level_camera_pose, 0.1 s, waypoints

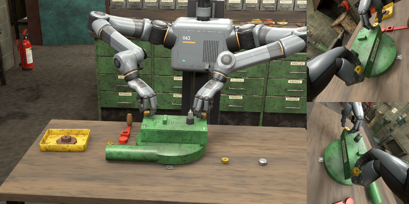R -27 626 1431, -1 100 0, 74 1 -67, 30, tips 17 24 124, 26 70 125, 6 70 124, -13 40 67. L 201 626 1417, 0 100 0, 72 -1 69, 30, tips 17 -24 123, 26 -71 125, 6 -70 124, -13 -40 66. Base. Camera 763, 0 38 93, 100 0 0
R493656608499600500574501433030t500500500i500500500m500500500r500500500 L550656604500600500572499569030t500500500i500500500m500500500r500500500 B500500500

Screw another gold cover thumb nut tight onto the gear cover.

R493657608499600500593501463030r500501499 L550657604500600500544500590030i500499500r500499499
